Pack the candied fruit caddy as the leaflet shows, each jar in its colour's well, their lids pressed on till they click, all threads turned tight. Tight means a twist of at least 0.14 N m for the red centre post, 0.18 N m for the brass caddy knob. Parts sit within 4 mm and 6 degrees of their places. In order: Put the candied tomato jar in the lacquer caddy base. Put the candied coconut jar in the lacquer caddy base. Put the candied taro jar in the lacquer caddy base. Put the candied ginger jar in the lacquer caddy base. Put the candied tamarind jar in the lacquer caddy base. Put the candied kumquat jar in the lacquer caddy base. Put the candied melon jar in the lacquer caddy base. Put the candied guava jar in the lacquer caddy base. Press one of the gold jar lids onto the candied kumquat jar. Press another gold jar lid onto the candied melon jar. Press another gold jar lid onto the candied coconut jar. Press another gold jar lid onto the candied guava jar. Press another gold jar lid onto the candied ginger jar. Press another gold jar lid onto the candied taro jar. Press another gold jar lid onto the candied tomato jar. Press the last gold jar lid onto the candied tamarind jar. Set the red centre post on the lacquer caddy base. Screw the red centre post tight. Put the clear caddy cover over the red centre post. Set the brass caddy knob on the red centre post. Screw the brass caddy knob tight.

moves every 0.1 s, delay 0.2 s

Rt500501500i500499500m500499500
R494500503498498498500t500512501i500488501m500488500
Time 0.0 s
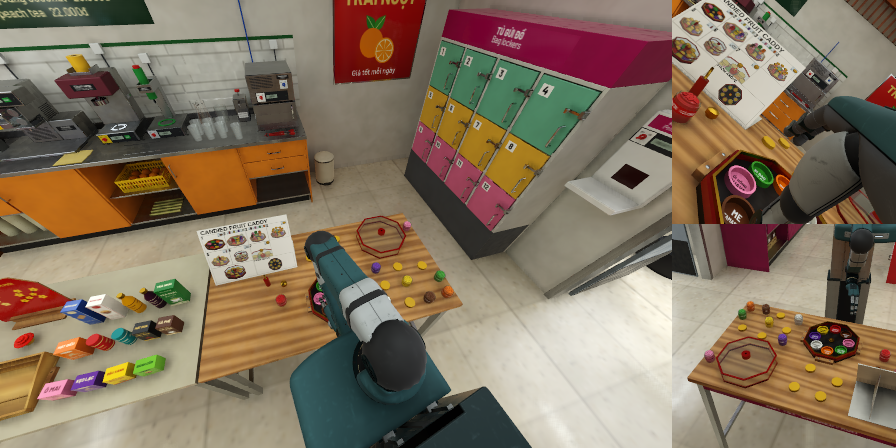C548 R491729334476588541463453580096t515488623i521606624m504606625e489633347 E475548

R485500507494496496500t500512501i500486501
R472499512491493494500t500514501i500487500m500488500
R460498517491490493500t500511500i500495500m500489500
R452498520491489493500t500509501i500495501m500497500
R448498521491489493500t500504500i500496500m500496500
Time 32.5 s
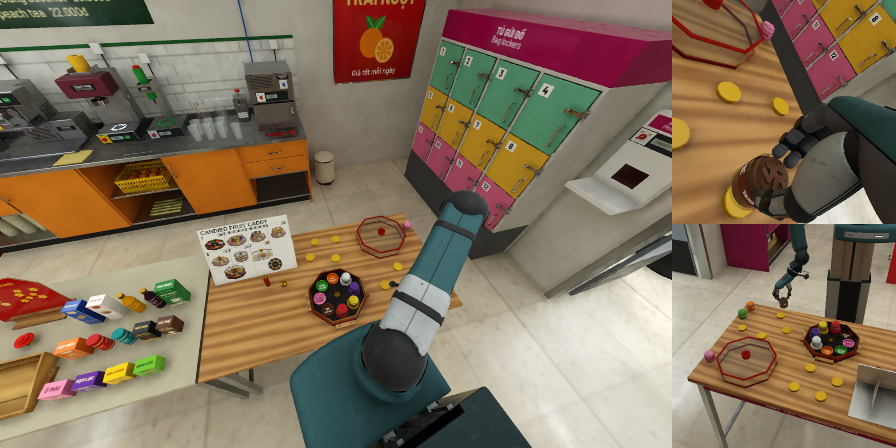C548 R580728359500600500555500584035t515520624i521571626m504571625e572588340 E475548

R445501495500486501500
R444500495500485500500
R444500494500483500500
R444500494500483500500
R445500495500483501500
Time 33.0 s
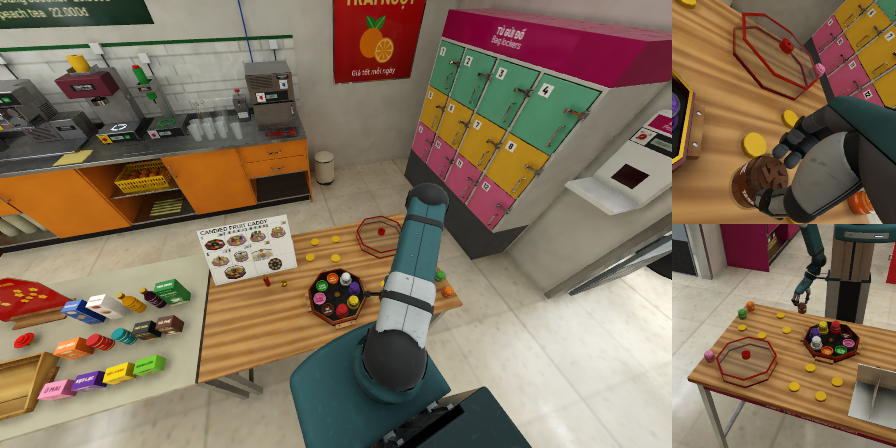C548 R551728356501600500531500595035t515521624i521571625m504571625e554591350 E475548

R446500495500483501500
R447500495500482501500
R448500494500482501500
R448500494500482501500
R448500494500482501500
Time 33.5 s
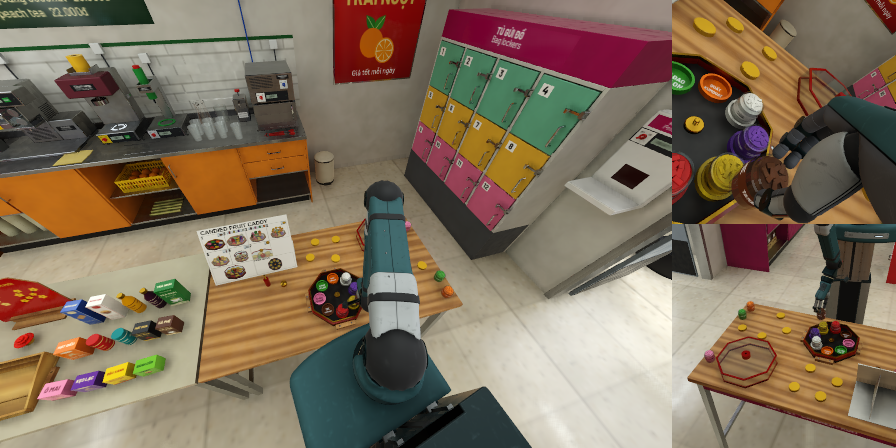C548 R524728353501600500500500600035t515521624i521571625m504571625e528593355 E475548

R448500494500482501500
R449502494500483501500
R460514495500487501500
R473527497500492500500
R486529499500496500500
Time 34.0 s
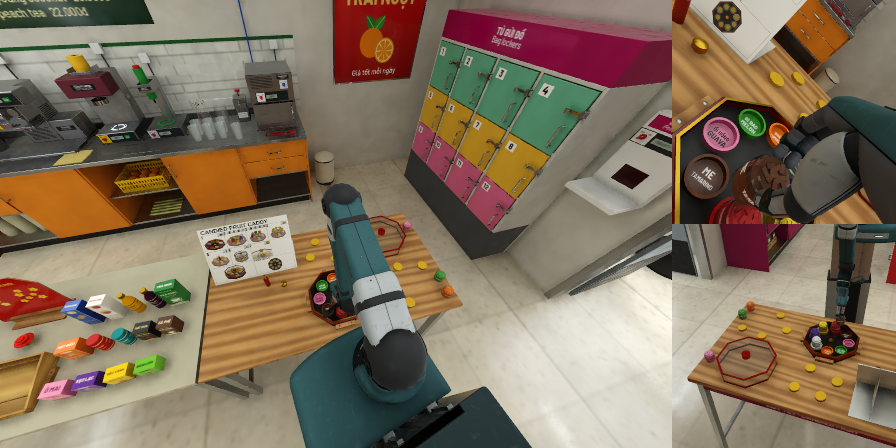C548 R498729349500600501468500595035t515521624i521571625m504571625e501593351 E475548

R495524499
R499513499
hold
R499500500500500500500
hold
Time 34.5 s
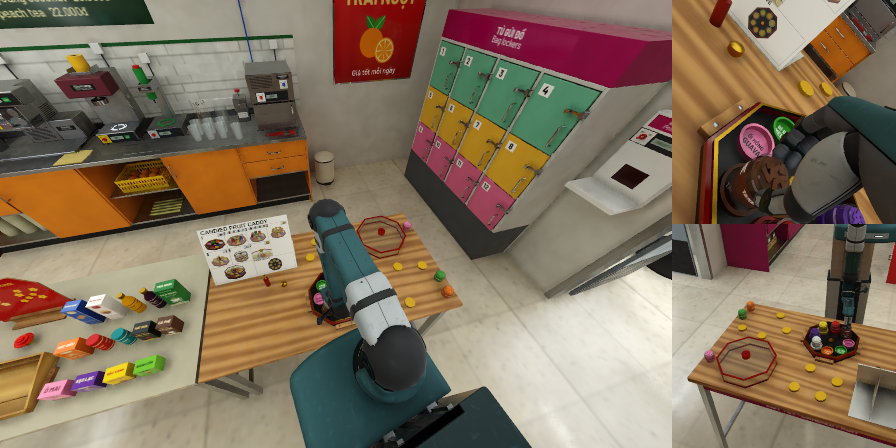C548 R491741348500600500460500592035t515521624i521571625m504571625e494605351 E475548

R500500500
R500502501
R500505501
R500509501
R500511500
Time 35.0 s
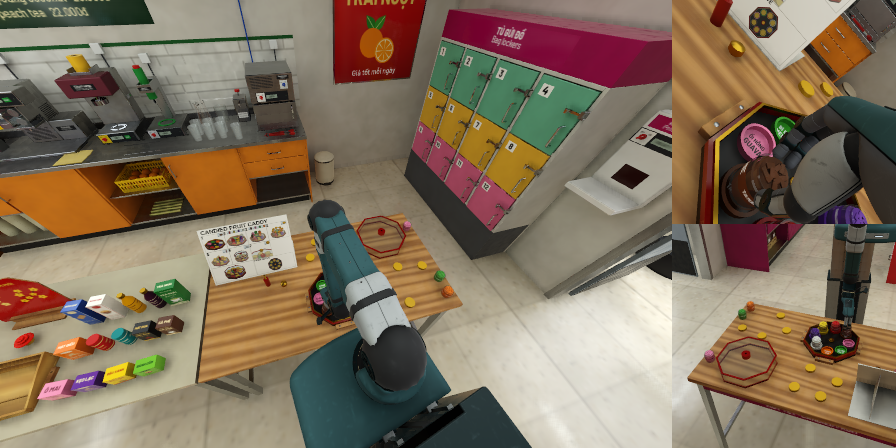C548 R490742349500600500460500592035t515521624i521571625m504571625e494605351 E475548

R500509500
R500507500
hold
hold
hold
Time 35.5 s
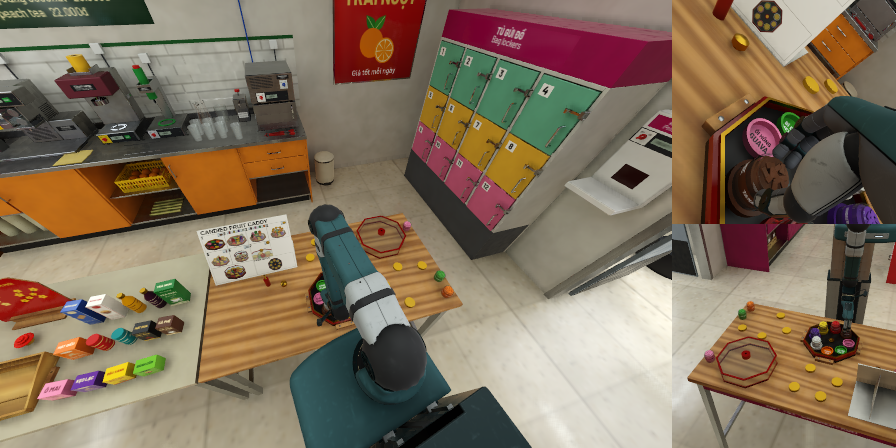C548 R490746349500600501460500592035t515521624i521571625m504571625e494610351 E475548

Rt501510498i500493499m500496499
R501501500t500501500i500500501m500500501
Rt500498500i500502500m500502500
R500499500t500496500i500504500m500505500
R500491500t500491499i500511499m500511499
R503482501500502500500t500488500i500514500m500513500
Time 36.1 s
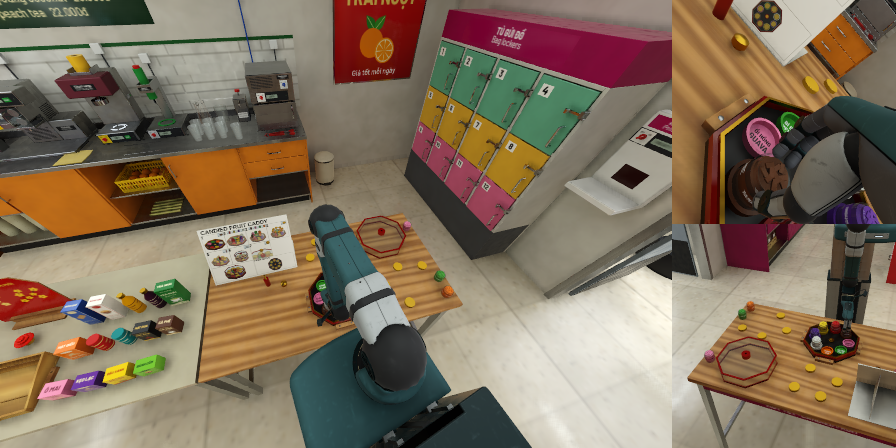C548 R491746349500600501460500592039t516518625i521573626m504572626e494610351 E475548

R520480502500507500500t500492500i500509500m500509500
R537484505500513500500t500497500
R547491507500516500500
R551497507500517500500
R551499507500518500500
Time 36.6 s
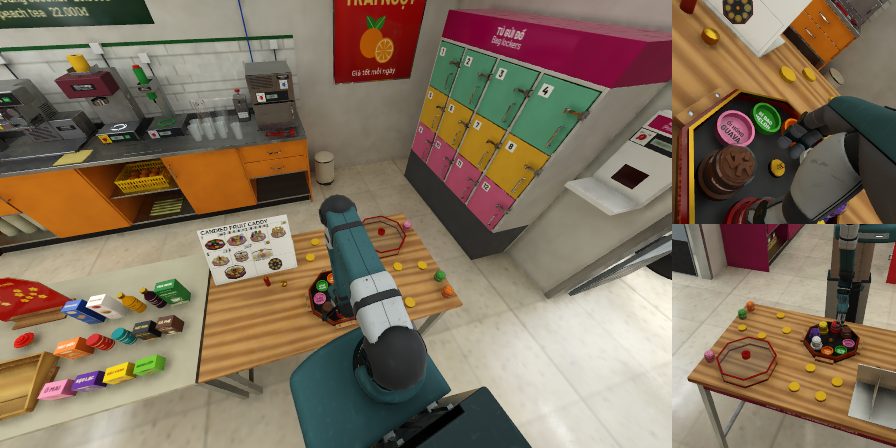C548 R501738350500600500473499596062t515508624i521586626m504585625e501603353 E475548

R551500507500518500500
R552500507500518499500
R554500507500517499500
R555500507500517499500
R555500507500517499500
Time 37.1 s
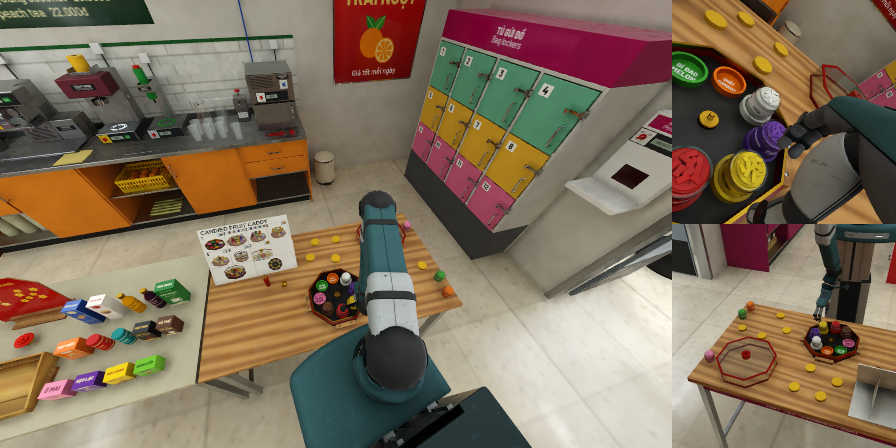C548 R527738354499600500505500600062t515508624i521586626m504585625e528603357 E475548

R555500506500517500500
R556500506500517500500
R556499507500515499500
R556499507500514499500
R556500506500514500500
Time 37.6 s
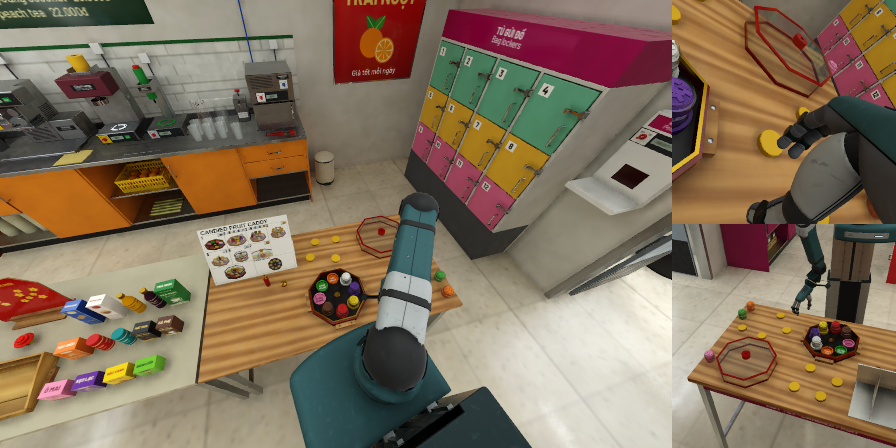C548 R555738358499600500536500593062t515508624i521586626m504585625e554600352 E475548

R556500506500513500500
R556499506500512499500
R555499505500511499500
R555500505500510499500
R555500506500509500500
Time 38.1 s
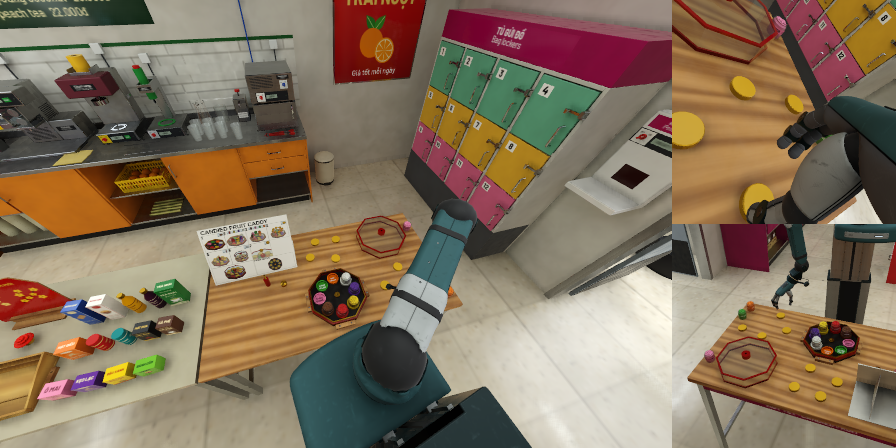C548 R584738362500600500557500582062t515508624i521586626m504585625e573597343 E475548

R555499506500509500500
R555499506500508500500
R555500506500507499500
R554500505500507499500
R552502505500507500500
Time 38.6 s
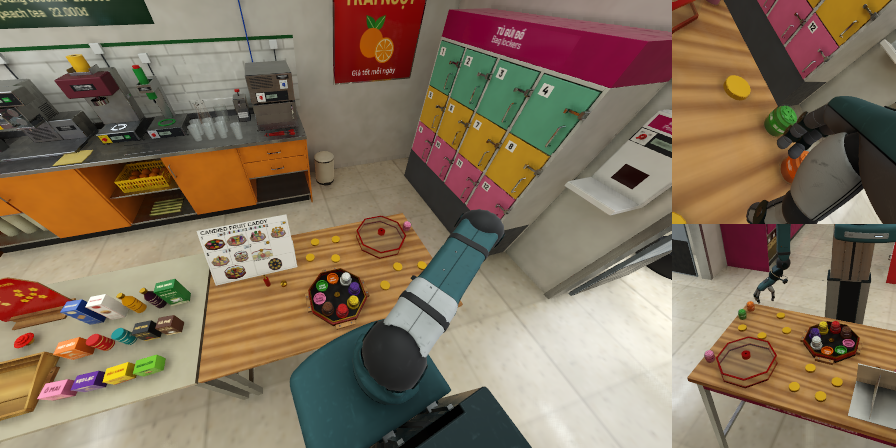C548 R612738366500600500570500572062t515508624i521586626m504585625e584598334 E475548

R549505505500506500500
R535510503500504499500
R520513501
R508509500
hold
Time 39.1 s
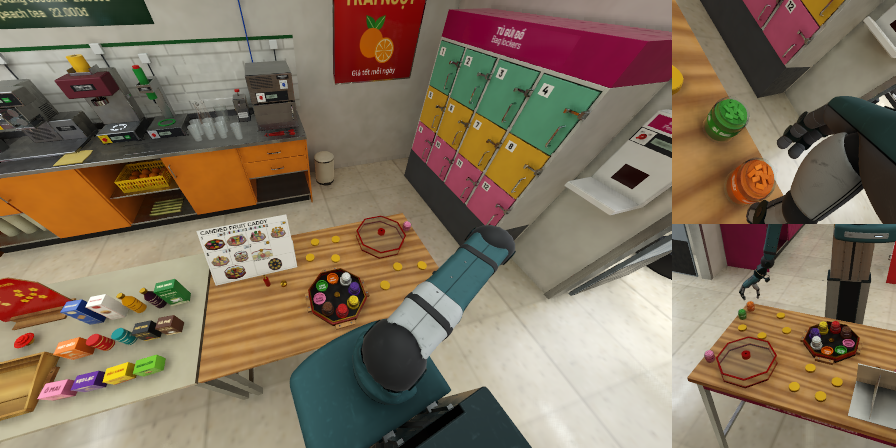C548 R635741369500600500576501565062t515508624i521586626m504585625e591605328 E475548

hold
hold
R500508502t500506500i500496500m500495500
R500516504
R500518503t500506500i500496500m500495500
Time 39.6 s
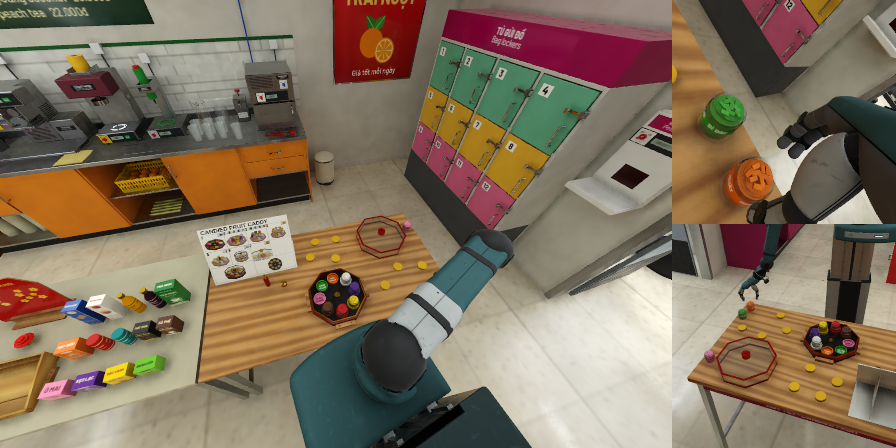C548 R637743369500600500576500565062t515509624i521585626m504585625e592608327 E475548

R500515502t500504500i500495500m500495500
R500510500t500504500i500495500m500495500
R500505500i500495500m500495500
Rt499504500i500494500m500495500
R500501500500500500500t499499500i500494500m500495500
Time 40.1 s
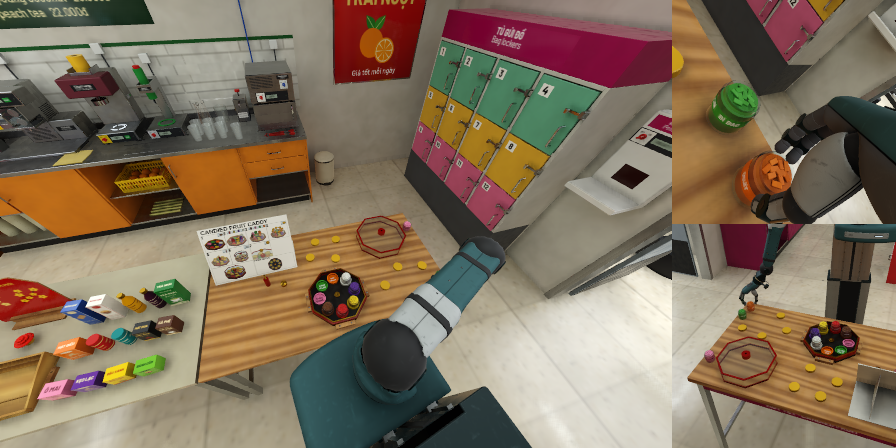C548 R637750370500600500576500565046t516516624i521578626m504577625e592616328 E475548

Rt500503500i500497500m500499500
Rt501511498i499494498m501498499
Rt502520496i499490497m501496498
R500500500t502521496i499488497m500495498
R500498500i500486497m500493498
R500496500
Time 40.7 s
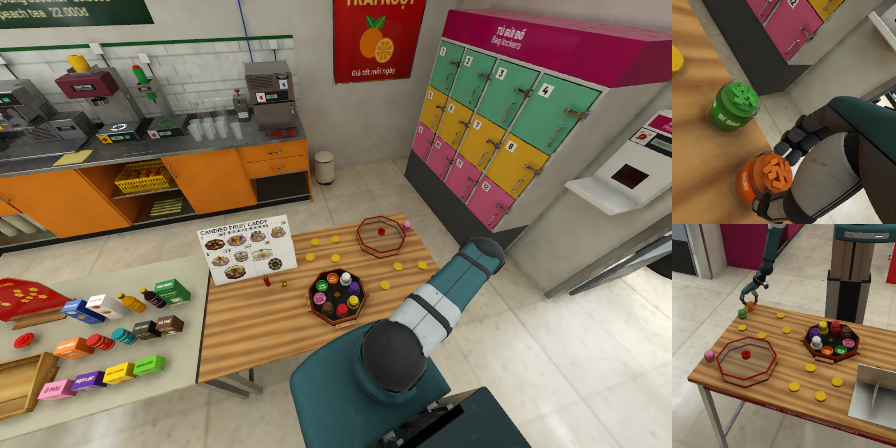C548 R637751371500600500576500565041t515518624i521575625m504574625e592616328 E475548

R500488500
R500478500t501520496
R499465501
R495456501
R480460503500497500500
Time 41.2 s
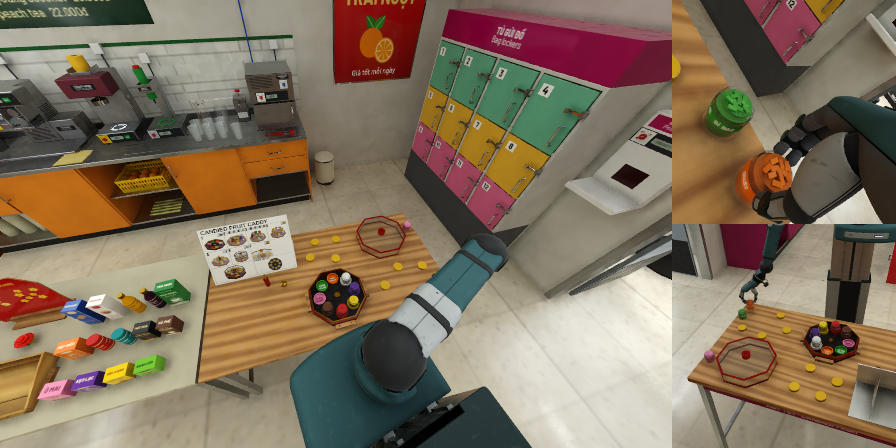C548 R637746370500600500576500565041t516518624i522574625m504573625e592611328 E475548

R463470505500494500500
R451484507499492500500
R447494508499491501500
R445499508500491501500
R445500509500490501500
